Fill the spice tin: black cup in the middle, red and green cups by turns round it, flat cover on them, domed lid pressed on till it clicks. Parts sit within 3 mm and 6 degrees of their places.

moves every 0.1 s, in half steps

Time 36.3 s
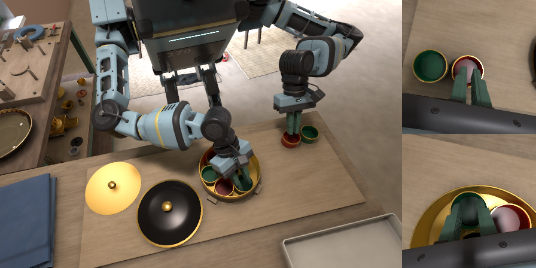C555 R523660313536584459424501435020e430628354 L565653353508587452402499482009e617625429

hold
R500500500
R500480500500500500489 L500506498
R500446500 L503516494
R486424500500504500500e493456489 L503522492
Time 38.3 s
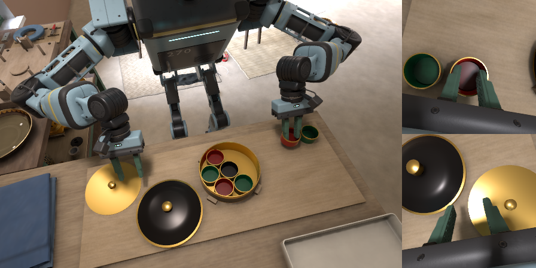C555 R439650318508587451401502487044e368621372 L562655349510587452402500479026e615626426

R404512504502518502500 L441446461500486500500
R422520505502516502500 L430456454500484500500
R445524502502514500500 L423466449500484500500
R467522501502508500500 L421474448500486500500e429466417
R486516500500504500500 L419480448500488500500e430456425
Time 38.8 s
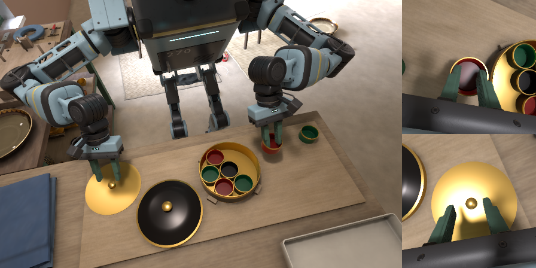C555 R423655319502588452400501498044e357619383 L542644337516587454406500466026e598621402

R496508501 L423486448500486500500e430452435
L432498456500486500500e433468448
R500498500 L445504464498486500500e439486461
L459514474500488500500
L476514484500490502500
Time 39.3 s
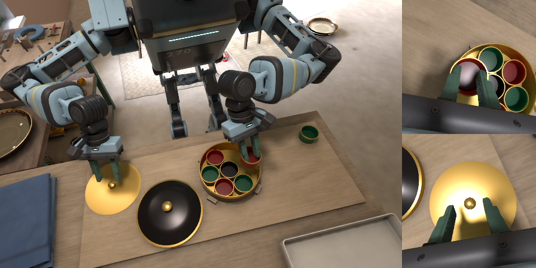C555 R423655319502587451400501499044e356619384 L527645327522588457411500455026e581614389

L489512492500494502500
L496506497
hold
hold
hold
L502510500498500498500
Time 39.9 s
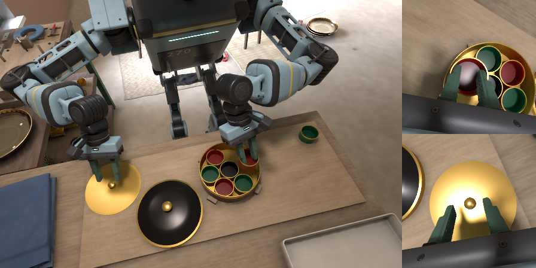C555 R423655319502587451400501499044e356619384 L526647326522588457412499453026e579615388

L504520501
L504524501
L504522501500500498500
L502522500
L500524500
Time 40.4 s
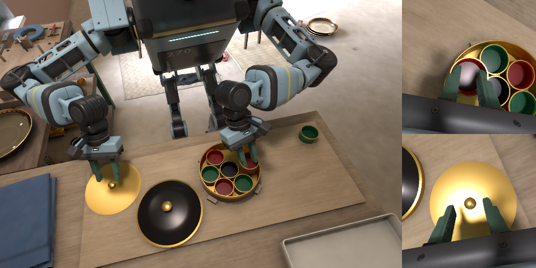C555 R423655319502587451400501499044e356619384 L527652326524587457412501453026e579618389

L500528500
L500530500
L500526500
L500520500
hold
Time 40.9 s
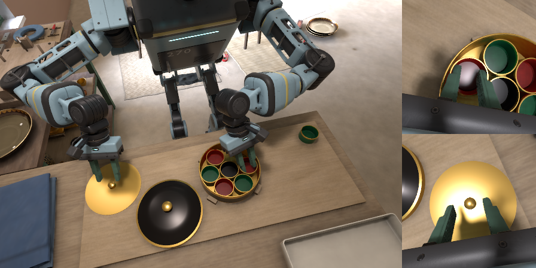C555 R423655319502587451400501499044e356619384 L527659326524587457412501453026e579622390

L500504502
hold
hold
L500502500500500500495
hold
